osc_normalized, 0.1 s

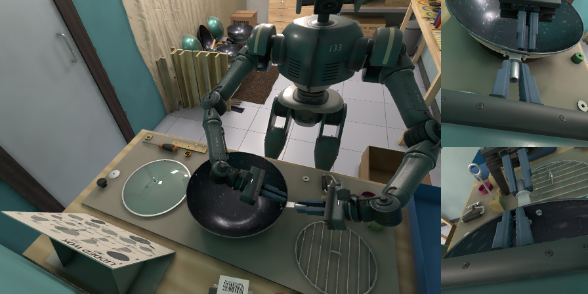R 564 4 100, -8 95 -30, 99 4 -14, 7. L 580 69 105, 0 -90 -43, -100 0 0, 14. Base. Camera 1004 55 748, -63 -35 -69, -40 91 -10

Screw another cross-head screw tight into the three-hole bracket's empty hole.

[0.000, 0.000, 0.000, 0.000, 0.000, 0.000, 0.91, 0.000, 0.000, 0.000, 0.000, 0.000, 0.000, 1.00, 0.000, 0.000, 0.000]
